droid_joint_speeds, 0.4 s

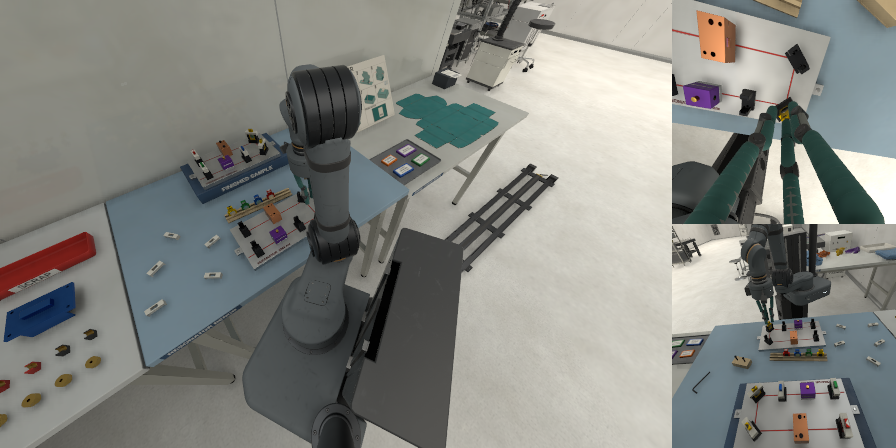R joints 82 -33 0 127 -17 62 89, 237 -341 99, 0 -1 -100, 43 -91 1, 22. Torso joints 700. Base. Camera -33 102 664, 22 -54 -81, -92 -38 0

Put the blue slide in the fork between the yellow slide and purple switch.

[-0.18, -0.24, 0.25, -0.42, -0.05, 0.18, -1.27, 0.83, 0.000, 0.000, 0.000, 0.000]
